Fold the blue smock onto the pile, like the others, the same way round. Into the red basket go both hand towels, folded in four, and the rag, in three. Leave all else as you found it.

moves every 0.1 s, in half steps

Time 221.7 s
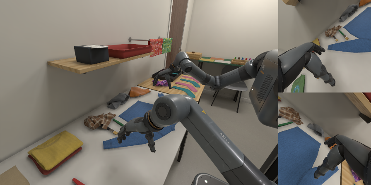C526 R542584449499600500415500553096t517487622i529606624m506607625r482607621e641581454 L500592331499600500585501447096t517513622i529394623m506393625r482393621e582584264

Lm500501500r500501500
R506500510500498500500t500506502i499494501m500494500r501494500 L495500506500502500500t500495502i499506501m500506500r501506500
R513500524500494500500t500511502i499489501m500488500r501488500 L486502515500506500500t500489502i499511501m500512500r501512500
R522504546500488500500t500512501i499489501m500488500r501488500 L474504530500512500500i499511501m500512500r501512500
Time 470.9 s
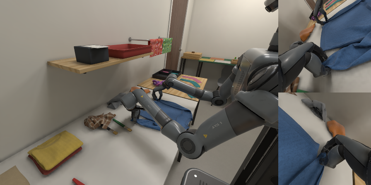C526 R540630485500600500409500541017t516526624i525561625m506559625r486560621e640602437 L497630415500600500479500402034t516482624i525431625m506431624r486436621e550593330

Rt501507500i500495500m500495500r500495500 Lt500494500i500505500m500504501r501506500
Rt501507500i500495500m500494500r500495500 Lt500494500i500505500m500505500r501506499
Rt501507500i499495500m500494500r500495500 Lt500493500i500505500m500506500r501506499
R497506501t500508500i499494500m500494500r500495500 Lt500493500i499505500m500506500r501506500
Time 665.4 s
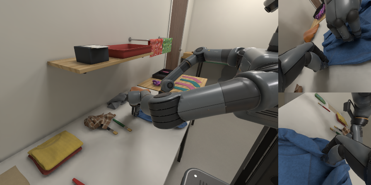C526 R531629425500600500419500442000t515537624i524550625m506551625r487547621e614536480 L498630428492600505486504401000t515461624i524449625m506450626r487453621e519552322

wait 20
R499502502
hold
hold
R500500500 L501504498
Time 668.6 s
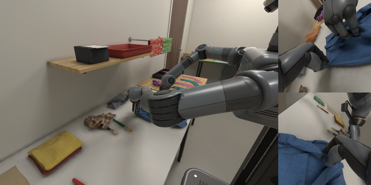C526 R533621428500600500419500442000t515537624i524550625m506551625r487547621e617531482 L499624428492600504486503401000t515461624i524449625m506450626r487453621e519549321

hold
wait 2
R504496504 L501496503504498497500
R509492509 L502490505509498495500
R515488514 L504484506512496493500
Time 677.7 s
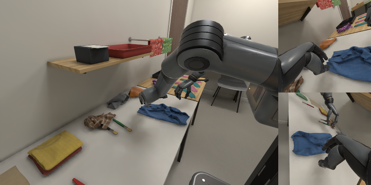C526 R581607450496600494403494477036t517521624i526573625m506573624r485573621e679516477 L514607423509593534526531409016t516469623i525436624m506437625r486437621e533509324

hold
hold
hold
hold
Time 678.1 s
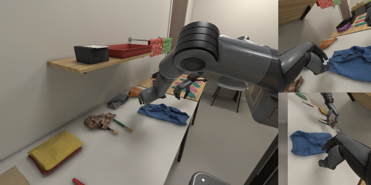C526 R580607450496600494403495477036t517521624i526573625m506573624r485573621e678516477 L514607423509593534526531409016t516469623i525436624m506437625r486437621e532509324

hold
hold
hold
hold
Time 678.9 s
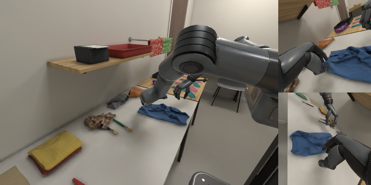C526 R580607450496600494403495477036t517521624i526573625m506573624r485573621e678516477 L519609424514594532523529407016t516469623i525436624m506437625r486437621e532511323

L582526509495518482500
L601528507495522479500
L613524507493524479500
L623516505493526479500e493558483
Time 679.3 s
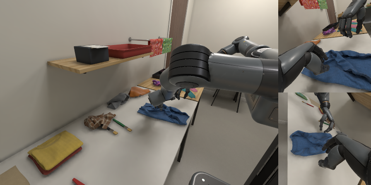C526 R580607450496600494403495477036t517521624i526573625m506573624r485573621e678516477 L541615426533591524511521403016t516469623i525436624m506437625r486437621e530520322

L624508501495528479500e492574476
Re500502500 L617498498496526480500e497582470
L606486494496524485500e502586463
L588476490498520490500e508586457
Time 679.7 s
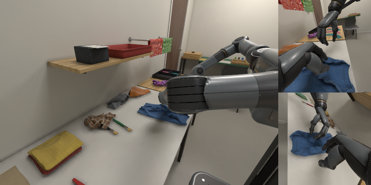C526 R580607450496600494403495477036t517521624i526573625m506573624r485573621e679517477 L566613425547587513494517402016t516469623i525436624m506437625r486437621e529536316

L563470486500514496500e515588452
L537466485499508502500e521586452
L511464483499500506500e527580449
L486464480499490511500e533574447
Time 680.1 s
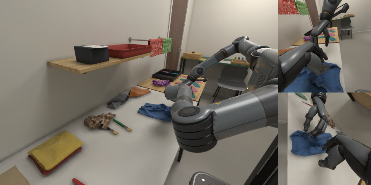C526 R580607450496600494403495477036t517521624i526573625m506573624r485573621e679517477 L572606421545589510491516402016t516469623i525436624m506437625r486437621e534554306

L462466472497482514500e536568444
L445470466496476518500e541562444
L431472459496470518500e543554445
L423474453494466517500e544544448
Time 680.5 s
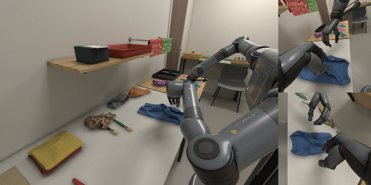C526 R580607450496600494403495477036t517521624i526573625m506573624r485573621e679517477 L559600413531594515509513401016t516469623i525436624m506437625r486437621e542567294

L422480446492464516500e544538452
L425482443492464516500e541530458
L434484445492466516500e536524464
L443486448493470514500e530518470
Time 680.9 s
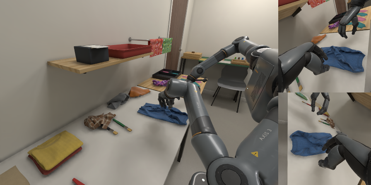C526 R580607450496600494403495477036t517521624i526573625m506573624r485573621e679517477 L542596401515598516533510406016t516469623i525436624m506437625r486437621e551574284

L455490456493476510500e523512476
L469492467495482506500e517508484
L482494482498488504500e509504491
L492498494e504502497
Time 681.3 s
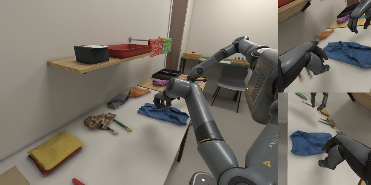C526 R580607450496600494403495477036t517521624i526573625m506573624r485573621e679517477 L536595395509598515544509411016t516469623i525436624m506437625r486437621e555576280

hold
L502500501
hold
hold
R497498496
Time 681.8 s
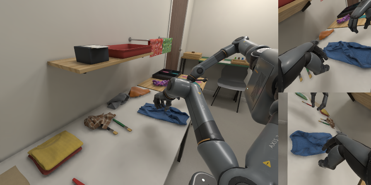C526 R580607450496600494403495477036t517521624i526573625m506573624r485573621e679517477 L536594395510598515544509411016t516469623i525436624m506437625r486437621e555576280

R490494488497498505500
R478488476495494511500
R465480463494492517500
R453472450493490523500
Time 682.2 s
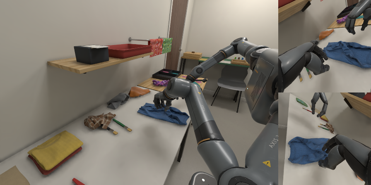C526 R574603444487599490405485473036t517521624i526573625m506573624r485573621e677518478 L536594395510598515544509411016t516469623i525436624m506437625r486437621e555576280

R445464444491490527500
R437456442489494530500
R434448445489498535500
R434446454491504536500
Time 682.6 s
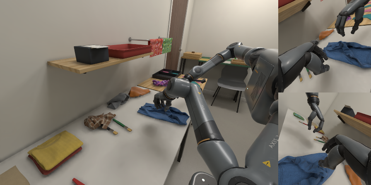C526 R559593432465592483412461472036t517521624i526573625m506573624r485573621e673526479 L536595395510598515544509411016t516469623i525436624m506437625r486437621e555576280

R437446469492512534500e492562503 Le500500500
R443450485492520530500e499580497
R455468509495528520500e510584494
R469482527497530510500e511582487
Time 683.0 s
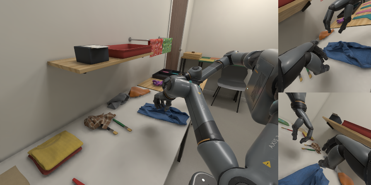C526 R548584430447584485417445487036t517521624i526573625m506573624r485573621e672540479 L536594395510598515544509411016t516469623i525436624m506437625r486437621e555576280

R485500539498532499500e520586481
R504520546499530488500e528586474
R522538546499526479500e536582468
R540550542498518472500e538574463
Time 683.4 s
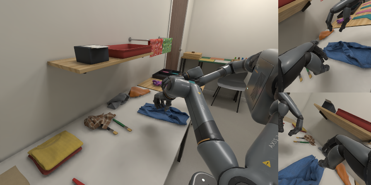C526 R550589440454589494411455505036t517521624i526573625m506573624r485573621e677557474 L536594395510598515544509411016t516469623i525436624m506437625r486437621e555576280

R554556535498512468500e542564460
R564558525496506467500e543556459
R567554513495498469500e542548460
R566548506494494471500e539540461
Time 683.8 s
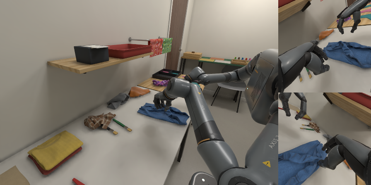C526 R564602445476597491403477508036t517521624i526573625m506573624r485573621e687569466 L536595395510598515544509411016t516469623i525436624m506437625r486437621e555576280

R560538501494492475500e533530465
R553530497494490481500e528520471
R542522496495490487500e522516478
R529514496498494490500e514510485
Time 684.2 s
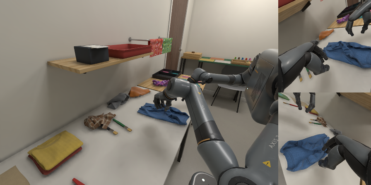C526 R575608444489598486401489502036t517521624i526573625m506573624r485573621e693574459 L536595395510598515544509411016t516469623i525436624m506437625r486437621e555576280

R514506498498498495500e505504494
Re501502498
hold
hold
hold
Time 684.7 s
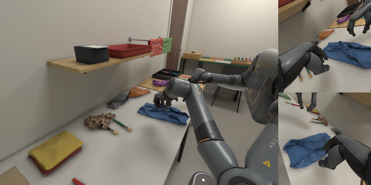C526 R576608444490598485400491501036t517521624i526573625m506573624r485573621e694575458 L536594395510598515544509411016t516469623i525436624m506437625r486437621e555576280

R503502495t500497500i500503500m500503500r500503500 L509504504t500505500i500495500m500495500r500495500
R506502487 L520508510t500511500i501490500m500489500r499489500
R510504480499500497500m500503500 L532514516t500512500i501488500m500488500r499489500
R512506475499502497500 L542522519498498499500i501492500r499492500
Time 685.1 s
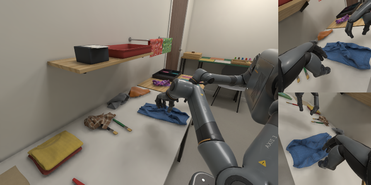C526 R577609441492599485400492501041t517518624i526576625m506576624r485576621e695575457 L541597397510598515544509411037t516480623i526426624m506426625r485426621e556578281

R513510473 L546526520
R513512473498502499500 L544526519
R511512474 L545528518
R510516476499502497500 L543530517498498499500
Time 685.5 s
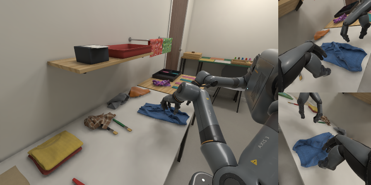C526 R580612435492598484400492503041t517518624i526576625m506576624r485576621e697577454 L551603401510598514545508411041t516482623i526424624m506424625r485424621e559583285

R511518477 L541532516
R511520478 L540532513
R510522480498500499500 L540534513500498500500
R508524484 L541534511
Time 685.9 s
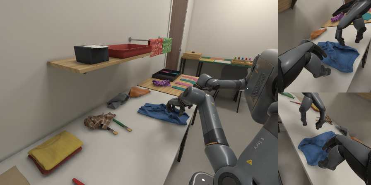C526 R582616431493598484400494504041t517518624i526576625m506576624r485576621e699579451 L559610404510599514547508412041t516482623i526424624m506424625r485424621e563588288

R506526487499500497500 L540536509498500499500
R505528489 L539536508499500497500
R503530495 L534540508499500497500
R501532498 L531544504
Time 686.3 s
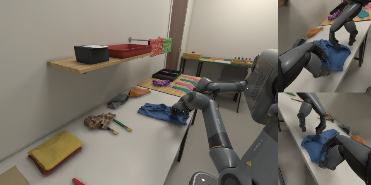C526 R583623429494598484400495504041t517518624i526576625m506576624r485576621e700581449 L567618406511599513547506412041t516482623i526424624m506424625r485424621e568592290

R501530498 L521546503
R502530501 L508550502
R500524500 L500544500
R500518500 L498530499
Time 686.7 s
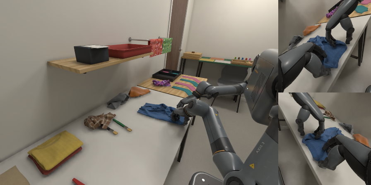C526 R583628429494598484400495504041t517518624i526576625m506576624r485576621e700582447 L569628406511599513547506412041t516482623i526424624m506424625r485424621e572594289

L500516500
R500504500
hold
R500500500
hold
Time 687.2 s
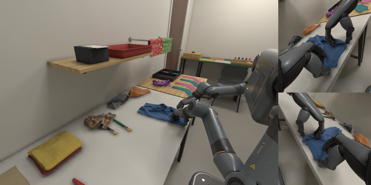C526 R583629429494598484400495504041t517518624i526576625m506576624r485576621e700583447 L569629406511599513547506412041t516482623i526424624m506424624r485424621e572594289

hold
R500502500 L500502500
R500504500 L500504500
R501506498 L502504501
R501506498 L502504501
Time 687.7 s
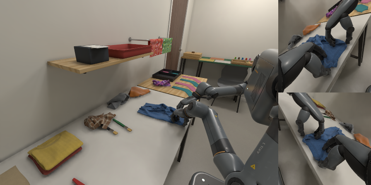C526 R583630429494598484400495504041t517518624i526576625m506576624r485576621e700583446 L569629406511599513547506412041t516482623i526424624m506424624r485424621e573594289

R500506500
hold
R500504500 L500504500499500497500
Lm500499501
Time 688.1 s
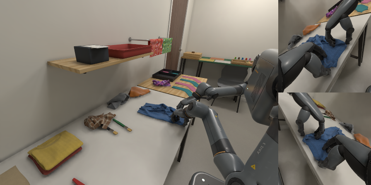C526 R583630429494598484400494504041t517518624i526576625m506576624r485576621e700583446 L569630406512598513547506412041t516482623i526424624m506424624r485424621e573594289

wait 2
Rr500501501
Rt500504500i500496500m500497501r500497501 Lt500497500i500503500m500503500r500503500
Rt500506500i499495500m500496500r500495500 Lt500495500i500504500m500505500r500505500
R500506500i499494500m500495500 Li500504500
Rt500505500i499494500m500495500r500495500 Lt500496500i500504500m500505500r500505500
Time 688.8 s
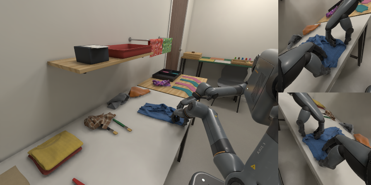C526 R583630429493598484400494504033t517523624i526571625m506573624r485573621e700583446 L569630406512598513547506412034t516478623i526427624m506428624r485428621e573594289

Rt500504500i499494500m500495500r500495500 Lt500497500i500504500m500505500r500505500
Rt500504500i499494500m500495500 Lt500497500i500504500r500505500
Rt500504500i499494500m500495500r500495500 Lt500496500i500504500m500504500r500505500
Rt500504500i499494500m500495500r500495500 L500506500i500504500m500504500r500505500
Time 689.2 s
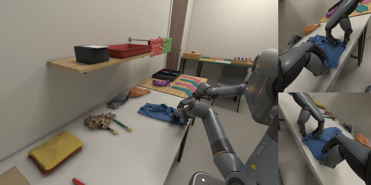C526 R583630429493598484400494504023t517527624i525564625m506568625r486568621e700583446 L569630406512598513547506412026t516475623i525432624m506432624r486434621e573594289

Rt500505500i499494500m500495500 Lt500496500i500504500m500504500r500505500
Rt500505500i499494500m500495500r500495500 Lt500496500i500504500m500504500r500505500
Rt500505500i499493500m500495500r500496500 Lt500496500i500504500m500504501r500505500
Rt500505500i499493500m500495500r500496500 Lt500496500i500504500r500505500
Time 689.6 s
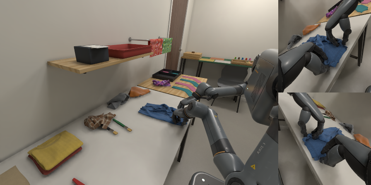C526 R583630429493598484400494504012t517531624i524556625m506563625r486563621e700583446 L569630406512598513547506412018t517471624i525436625m506436624r486440621e573594289

Rt500506500i499493499m500495500r500496500 Lt500496500i500505500m500504500r500505500
Rt500506500i499493499m500495500r500496500 Lt500495500i500505500m500505500r500505500
Rt500506500m500495500r500496500 Lt500495500i500505500m500505500r500506500
Rt500507499m500497500r500496500 Lt500495500i499506500m500505500r501506500
